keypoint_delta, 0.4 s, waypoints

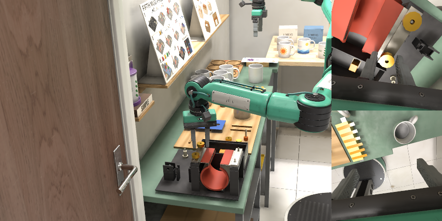R 452 542 2247, 0 100 0, 39 0 92, 110. L 74 703 1329, 1 100 0, -100 1 -2, 34. Base. Camera 849, -3 39 92, 100 7 0

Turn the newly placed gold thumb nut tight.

R500500500500500500500500500 L501500500501500483495501516 B500500500
